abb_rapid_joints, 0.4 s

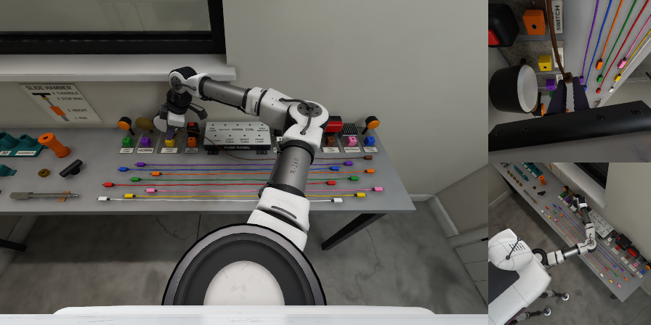R joints 28 86 -91 92 -76 69 -43, 739 270 918, -10 44 -89, -97 -24 -1, 13. Torso joints 669. Base. Head 0 55. Camera 242 0 1449, 57 0 -82, 0 -100 0
MoveAbsJ [28.0,86.2,-90.9,92.3,-76.3,68.6,-43.1], vmax, fine, tool0;
g_MoveTo 12.6;
Set_torso [668.5];
Set_base [0.0,0.0,0.0];
Set_head [0.0,54.9];

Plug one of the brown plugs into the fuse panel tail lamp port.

MoveAbsJ [21.2,98.3,-96.2,88.1,-81.3,83.1,-52.4], vmax, fine, tool0;
g_MoveTo 0.5;
Set_base [0.0,-0.2,0.0];
Set_head [-0.1,54.9];
